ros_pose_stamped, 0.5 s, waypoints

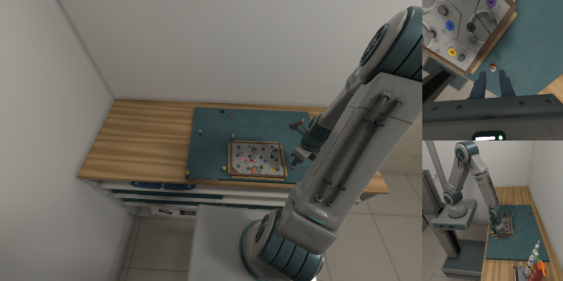R 401 -158 79, 0 1 -100, 71 -71 -1, 24. Base. Camera -5 157 756, 57 6 -82, 10 -99 0
pose: {position: {x: 0.4007, y: -0.1576, z: 0.0789}, orientation: {x: -0.924, y: -0.382, z: 0.001, w: 0.003}}
gripper: {position: 0.0240}
base: {forward: 0.0000, left: 0.0000, turn_left: 0.000}

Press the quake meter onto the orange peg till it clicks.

pose: {position: {x: 0.4009, y: -0.1588, z: 0.0339}, orientation: {x: -0.924, y: -0.383, z: 0.001, w: 0.003}}
